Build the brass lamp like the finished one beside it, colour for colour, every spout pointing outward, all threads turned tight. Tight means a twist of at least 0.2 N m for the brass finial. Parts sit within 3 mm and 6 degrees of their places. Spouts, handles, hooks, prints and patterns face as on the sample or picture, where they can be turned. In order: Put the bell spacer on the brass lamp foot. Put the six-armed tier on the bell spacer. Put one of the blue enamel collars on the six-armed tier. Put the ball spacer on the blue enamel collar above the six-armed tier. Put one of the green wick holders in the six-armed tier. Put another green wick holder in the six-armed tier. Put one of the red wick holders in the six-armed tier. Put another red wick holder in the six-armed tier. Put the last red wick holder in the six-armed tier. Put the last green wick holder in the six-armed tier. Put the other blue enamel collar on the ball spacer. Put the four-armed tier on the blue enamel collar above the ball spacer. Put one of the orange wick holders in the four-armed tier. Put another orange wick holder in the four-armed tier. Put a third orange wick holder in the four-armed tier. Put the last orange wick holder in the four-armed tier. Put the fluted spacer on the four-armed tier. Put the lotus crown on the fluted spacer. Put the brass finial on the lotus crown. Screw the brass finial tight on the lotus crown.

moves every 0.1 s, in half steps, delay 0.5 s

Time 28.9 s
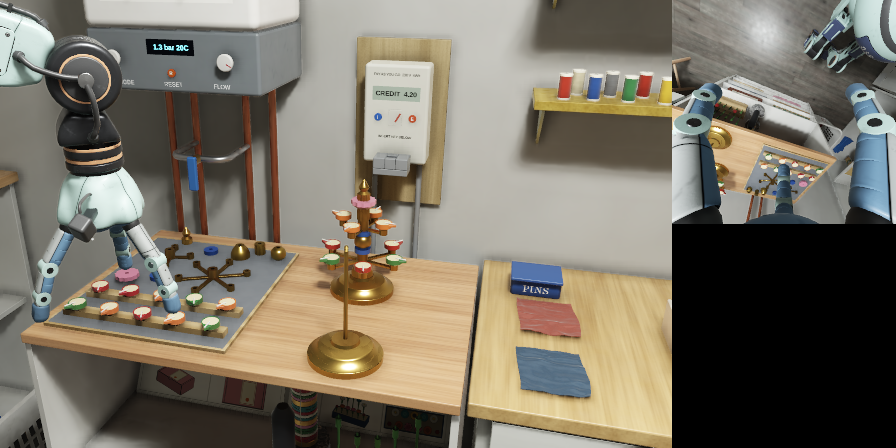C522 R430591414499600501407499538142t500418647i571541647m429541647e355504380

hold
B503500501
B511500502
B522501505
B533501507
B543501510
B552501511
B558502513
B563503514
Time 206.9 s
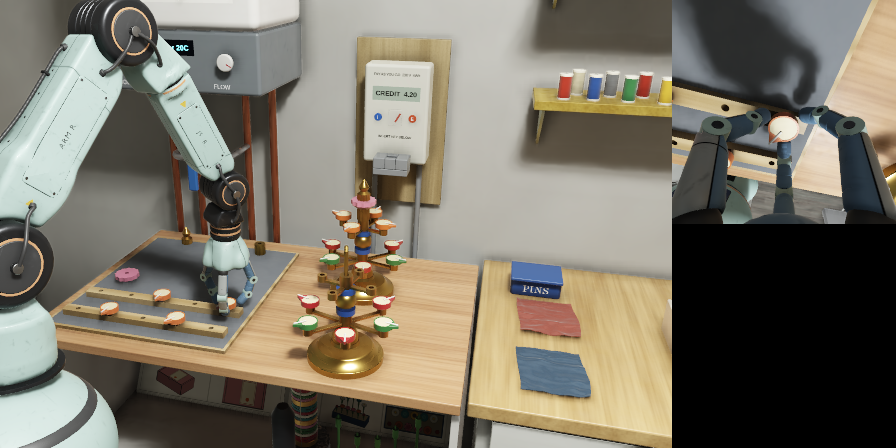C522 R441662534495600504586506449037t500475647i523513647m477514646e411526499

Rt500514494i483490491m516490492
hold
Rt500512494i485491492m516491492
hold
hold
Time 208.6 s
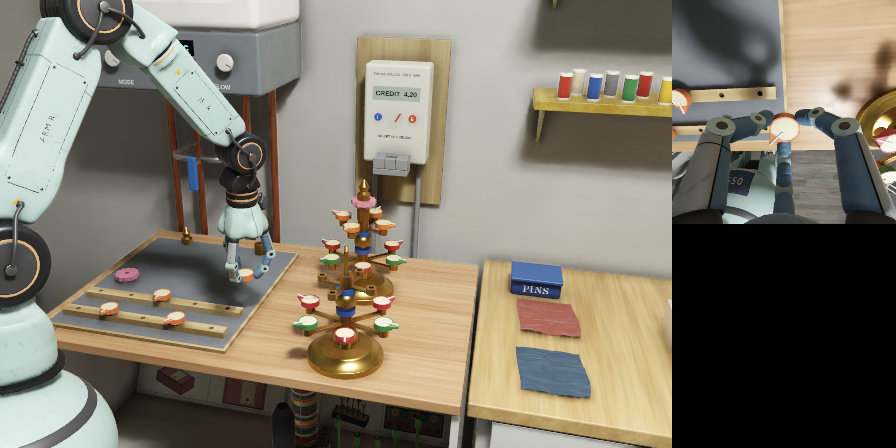C522 R454640527497600505561505421030t500479646i520511646m479512646e407516486

R572442455500552500500
R561452461500538500500
R547462472501526498500
R534472480500516500500
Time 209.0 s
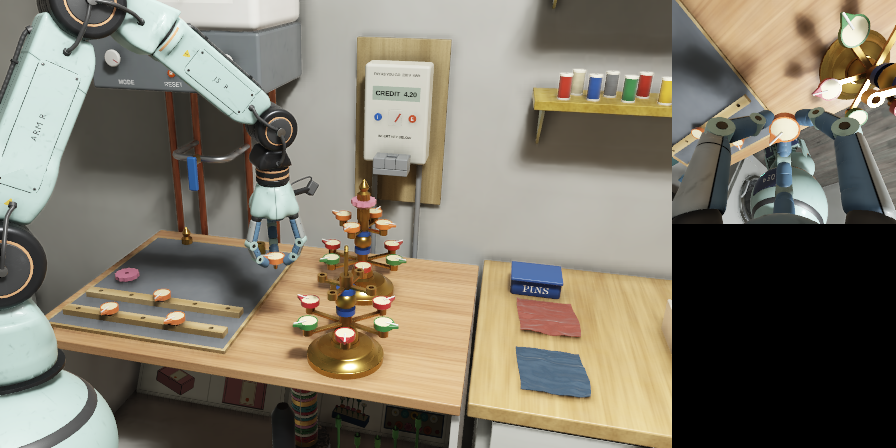C522 R470627517499600505512505401030t500479646i520511646m479512646e408514480

R518484489498508499500
hold
R500500500
hold
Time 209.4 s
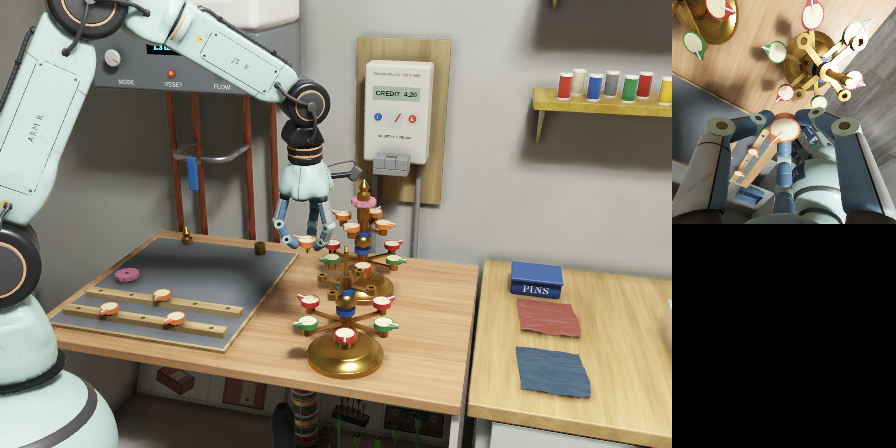C522 R485614507501600506474506404030t500479646i520511646m479512646e411514476

hold
hold
hold
hold
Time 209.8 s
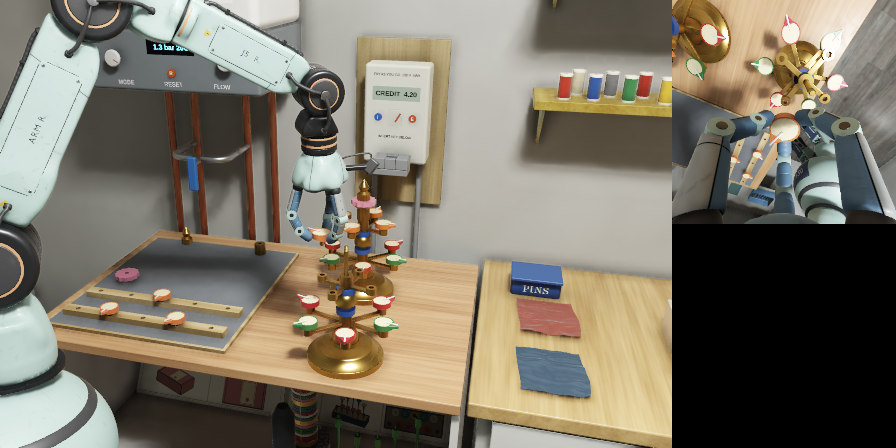C522 R490610505502600505466505406030t500479646i520511646m479512646e413514475

R501526503499500502500
R503552505499500504500
R505564504
R501558503
R498542499
R498528499
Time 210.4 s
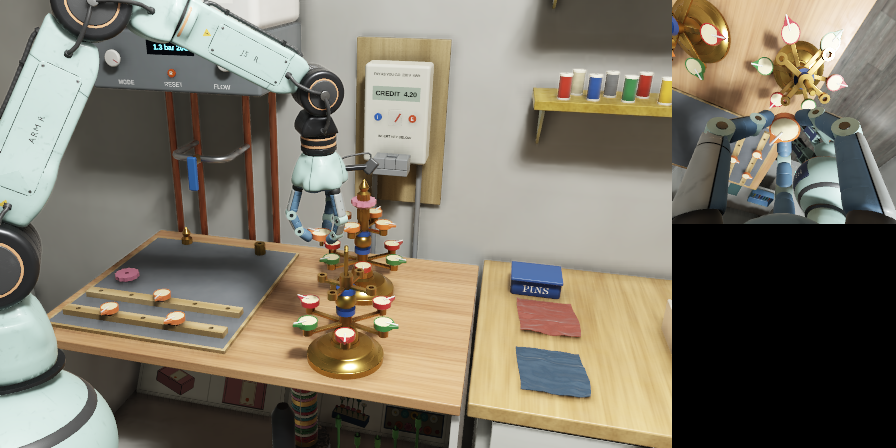C522 R490611505502600505466505406030t500479646i520511646m479512646e413514475

R500518500
R500514500
R500508500
hold
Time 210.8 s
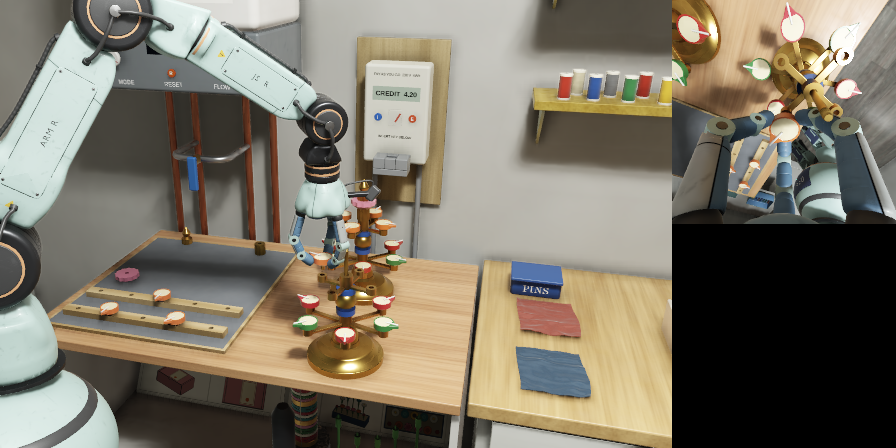C522 R490624505500600504466504406030t500479646i520511646m479512646e418518478

hold
Rt500509497i489493495m513493494
Rt500503499i496498498m504498498
Rt500499500i501501500m499500500
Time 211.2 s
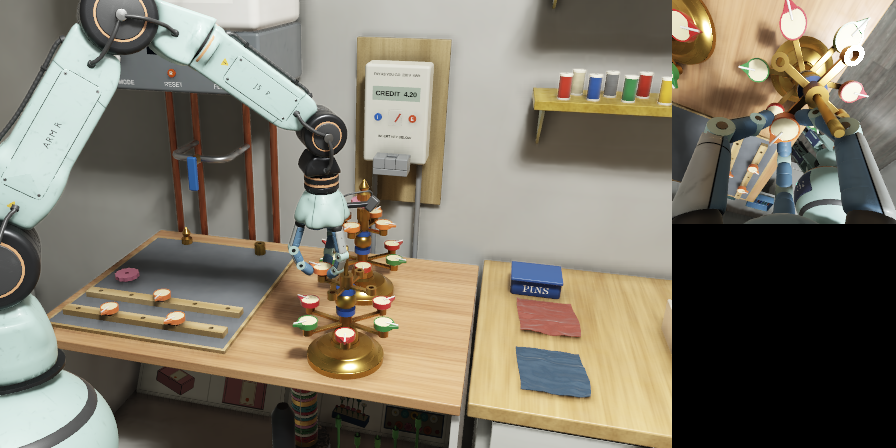C522 R490627505500600504466504406030t500479646i520511646m479512646e420519478

Rt500497500i502502500m497502500
Rt500495500i504502500m496502500
hold
Rt500496500m499501500
Ri502501500m499500500
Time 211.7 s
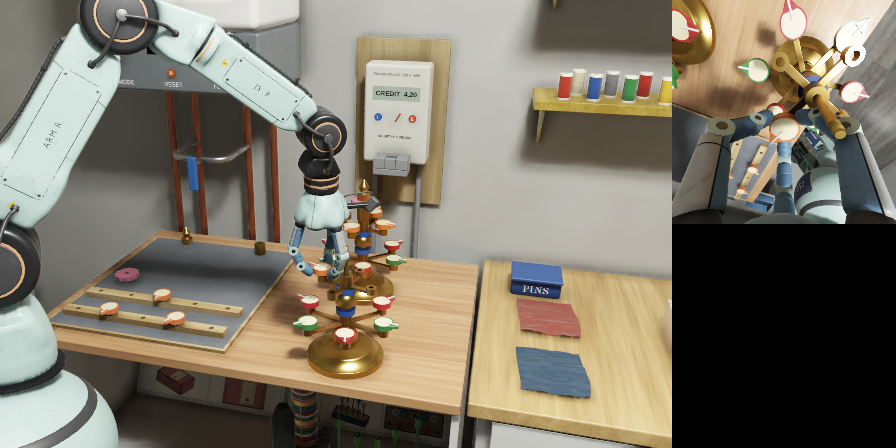C522 R490627505501600504466504406031t500478646i521512646m479513646e420519479

Rt500498500
hold
hold
hold
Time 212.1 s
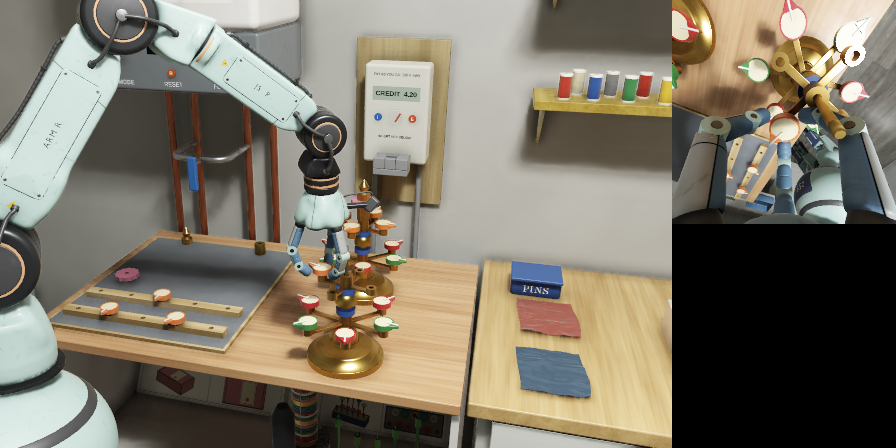C522 R490627505501600504466504406040t500473646i524514646m475515646e420519479

hold
R500476500t500499500m499501500
R500448500
R500420500500498500500
R491412503499494502500
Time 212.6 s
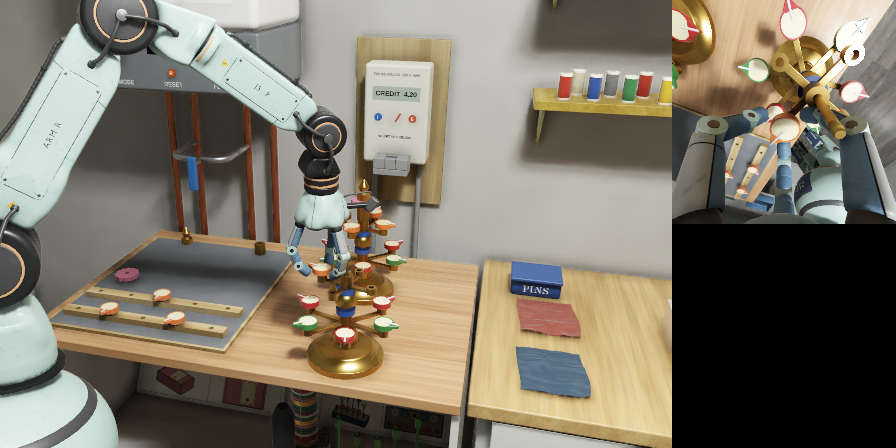C522 R490627505501600504466504406043t500471646i525514646m475514646e420519479

R453440509499482502500
R413484519500470500500
R393522523500458500500
R393544523500450500500
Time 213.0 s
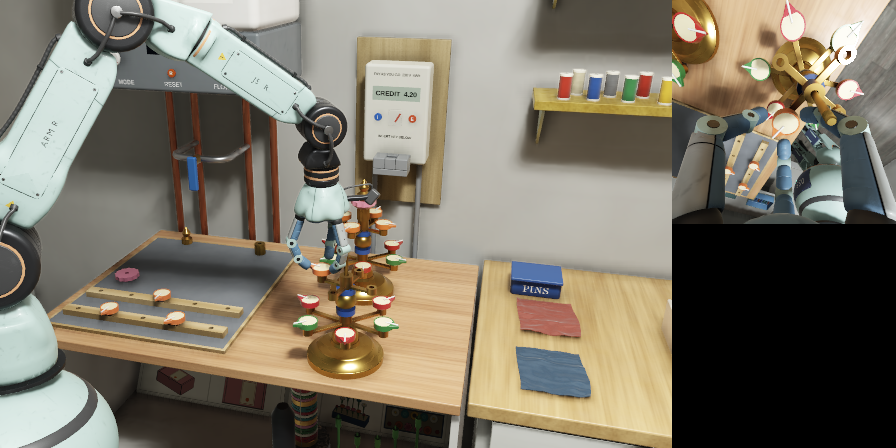C522 R490622505501600504466504406044t500470646i525514646m474515646e418518478

R396554522499442502500
R396556522499436502500
R400552521502434501500
R401552519502434501500
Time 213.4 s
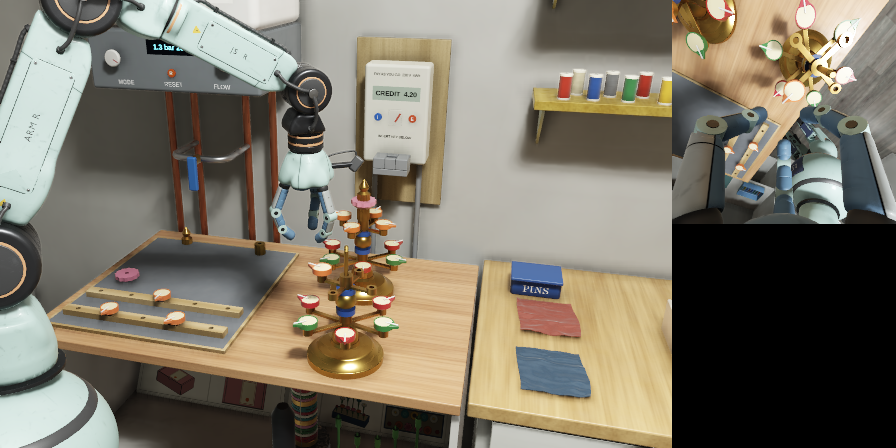C522 R480610507500600504479504402044t500470646i525515646m474515646e407512475

R401554519501436503500
R398556521501436503500
R403560520503444503500
R411562519504454501500
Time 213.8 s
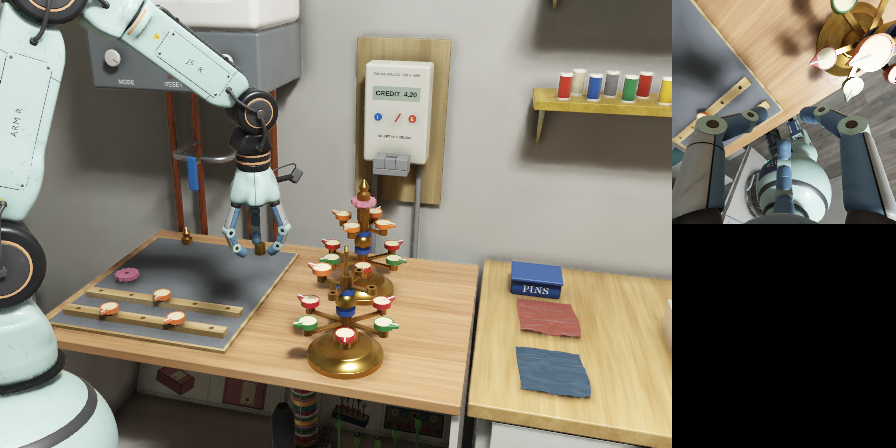C522 R457621512499600503521504402044t500470646i525515646m474515646e397509474

R432562515502466501500
R450558511502474501500
R470552507501482503500
R484542503501488503500
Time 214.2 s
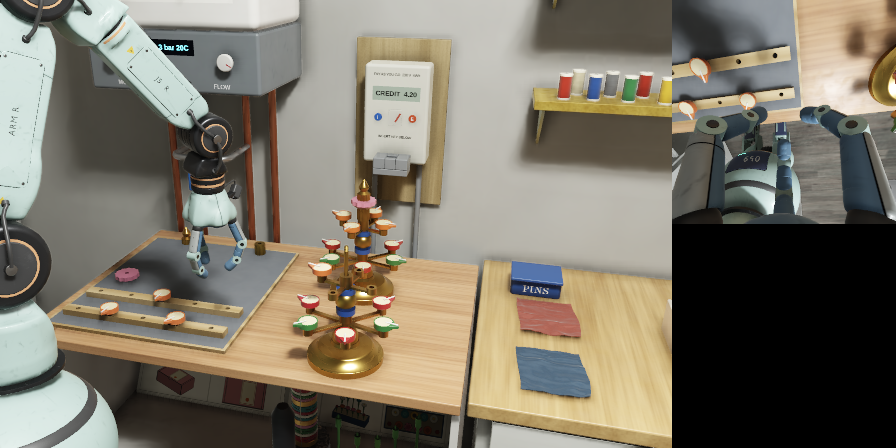C522 R436633516497600503564504423044t500470646i525515646m474515646e392508475

R496524501502494501500
hold
R500500500500500500500
hold
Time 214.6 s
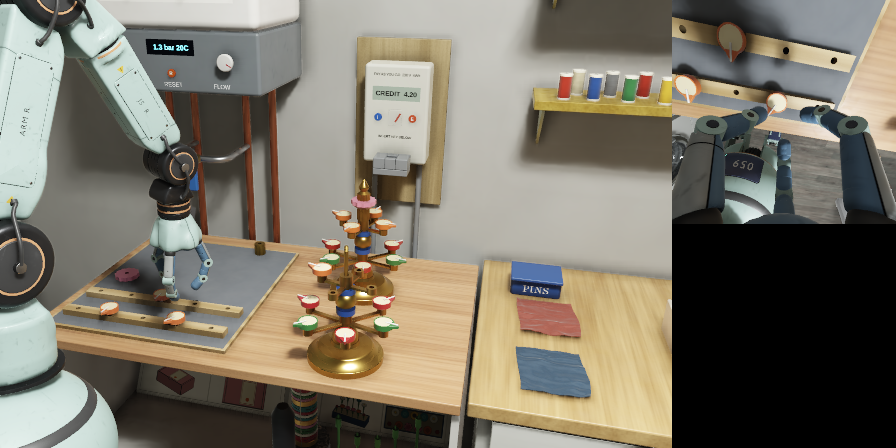C522 R420646519496600503583505445044t500470646i525515646m474515646e393511481

hold
hold
hold
hold
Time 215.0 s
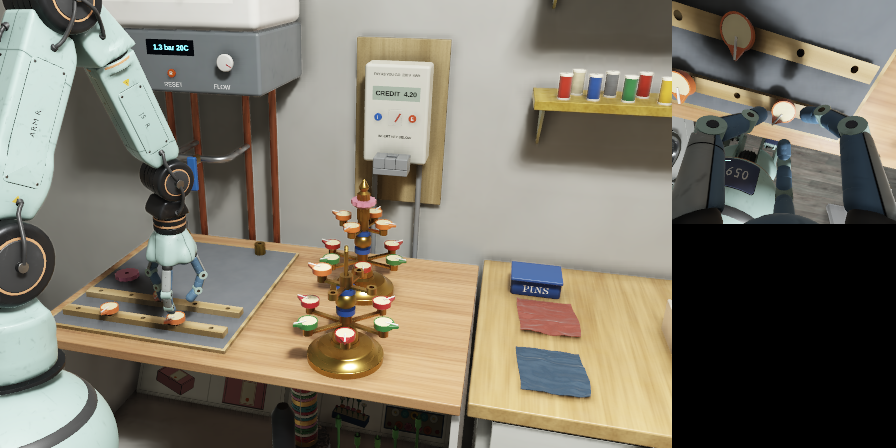C522 R418652520495600504586506450044t500470646i525515646m474515646e396513486

R499516502
R499534502
R499538502
R499532502
R497526501
R498520499
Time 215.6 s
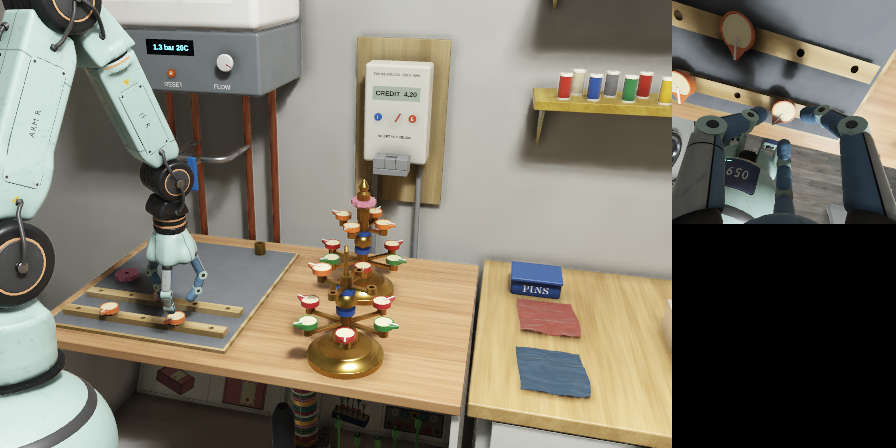C522 R418652520495600503586506450044t500470646i525515646m474515646e396513486

R500510500500502500500
hold
hold
hold
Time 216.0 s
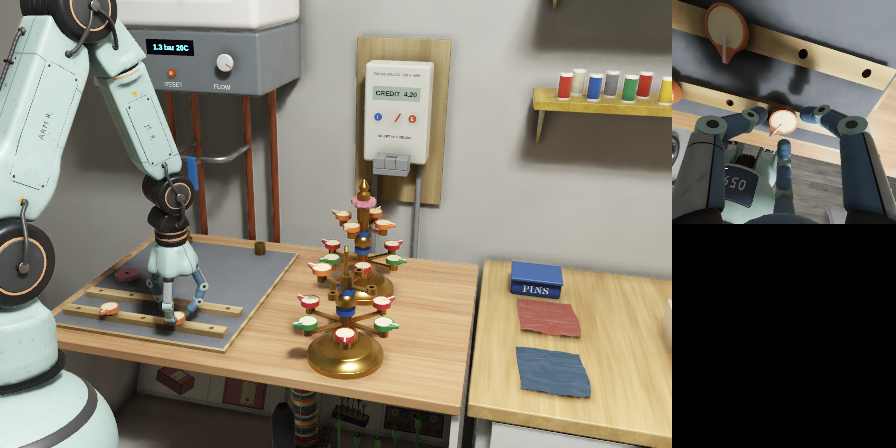C522 R418659520495600503586506450044t500470646i525515646m474515646e400517492

Rt500504500i497498500m504498500
hold
Rt500504500i497498500m504498500
Rt500504500i497498500m504498500
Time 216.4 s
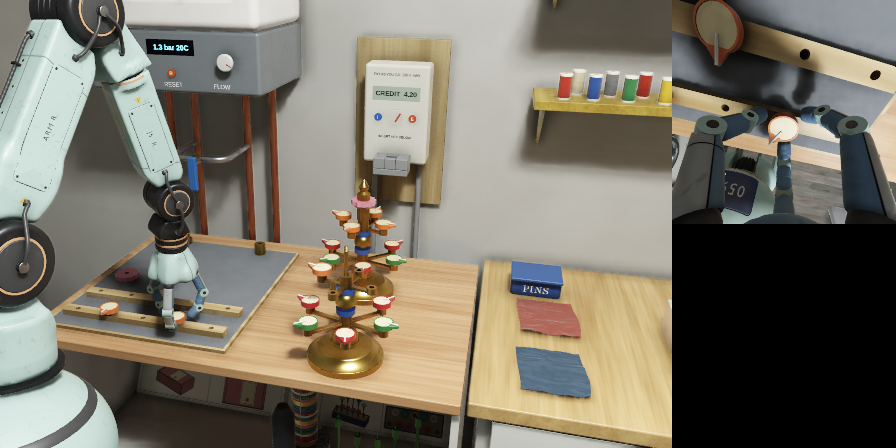C522 R418662520495600503586506449044t500470646i525515646m474515646e401518494

Rt500504500i497498500m504498500
Rt500504500i497498500m504498500
Rt500501500i499500500m500499500
Rt500505498i494497497m506496497
Rt500510496i487493494m512492494
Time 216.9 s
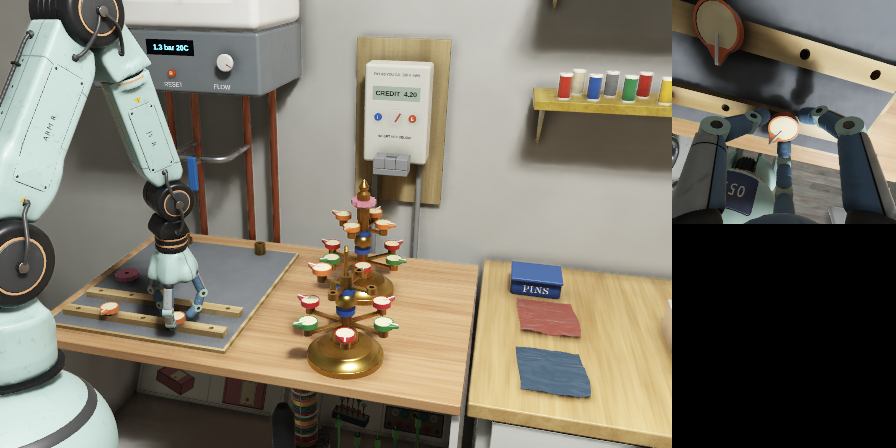C522 R418662520495600503586506449037t500474646i523513646m477514646e401518494

Rt500513494i484491492m517490491
Rm516491492
hold
hold
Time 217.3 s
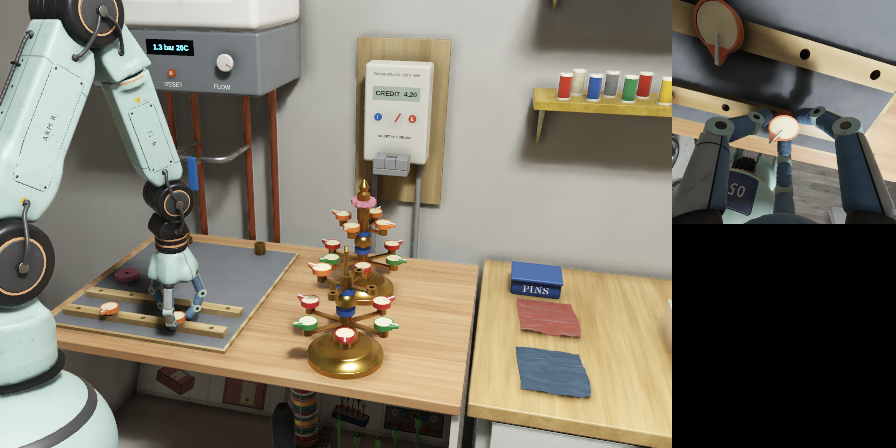C522 R418662520495600503586506449033t500476647i521512647m479513647e401518494

R501478498500498500500
R507454498500494500500
R528430491501484498500
R554420484501476498500
